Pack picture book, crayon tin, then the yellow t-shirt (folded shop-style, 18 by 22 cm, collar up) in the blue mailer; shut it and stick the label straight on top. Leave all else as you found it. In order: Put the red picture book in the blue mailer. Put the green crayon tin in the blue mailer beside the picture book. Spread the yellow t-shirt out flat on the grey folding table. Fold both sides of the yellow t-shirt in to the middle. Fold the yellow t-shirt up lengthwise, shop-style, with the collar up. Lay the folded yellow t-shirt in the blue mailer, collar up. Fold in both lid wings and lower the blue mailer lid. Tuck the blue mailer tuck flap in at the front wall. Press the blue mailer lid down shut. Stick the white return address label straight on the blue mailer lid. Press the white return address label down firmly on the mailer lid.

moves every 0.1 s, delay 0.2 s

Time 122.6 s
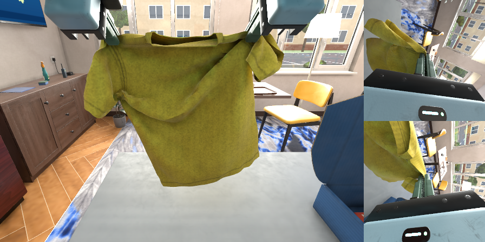C524 R530503344500553585500415553004e595510278 L470503344500553585500415553003e403510279 E500524

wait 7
B499500500
B492500500
B482500500
B470500500
B459500500
B450500500
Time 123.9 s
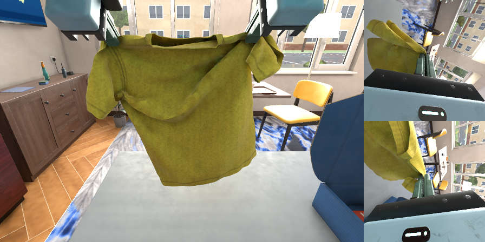C524 R530503344500554584500416554004e595510277 L470503344500554584500416554003e404510278 E500524

B444500500
B439500500
B436501500
B435501500
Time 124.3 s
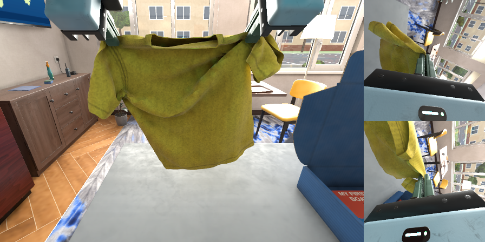C524 R530503344500553585500415553004e595510278 L470503344500553585500415553003e404510279 E500524

B436500500
B438500500
B444500500
B452500500
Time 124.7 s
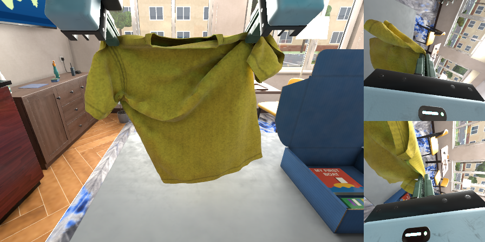C524 R530503344500553585500415553004e596510278 L470503344500553585500415553003e404510279 E500524

B460501500
B471501500
B482500500
hold
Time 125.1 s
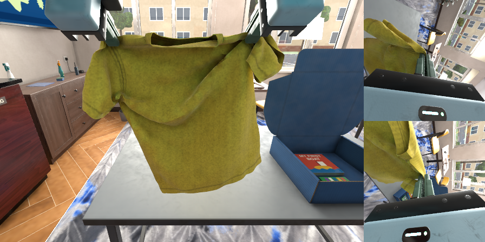C524 R530502344500553585500415553004e595510278 L470502344500553585500415553003e403510279 E500524

hold
hold
L499500501
hold
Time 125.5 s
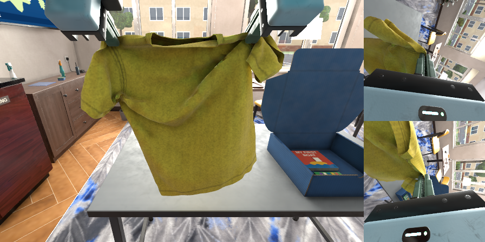C524 R530503344500553585500415553004e595510278 L470503344500553585500415553003e403510279 E500524

hold
hold
hold
hold
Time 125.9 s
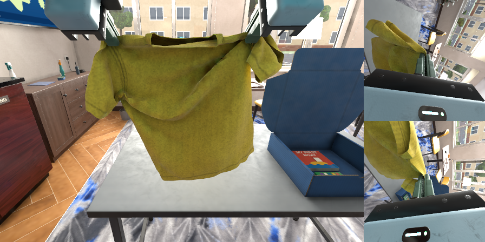C524 R530503344500553585500415553004e595510278 L469502344500553585500415553003e403510279 E500524

hold
hold
R500508499497500500500 L500508498497500500500
R500518497494500500500 L500518497494500500500
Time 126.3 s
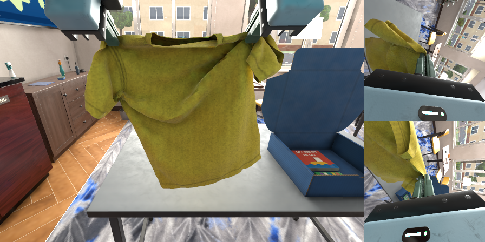C524 R530503344500553585500415553004e595510278 L470503344500553585500415553003e404510279 E500524

R501528495491500500500 L500528496491500500500
R501535494489500500500 L500535494489500500500
R501539493487501500500 L500540493487500500500
R500542493486501499500e502512506 L500542493486500500500
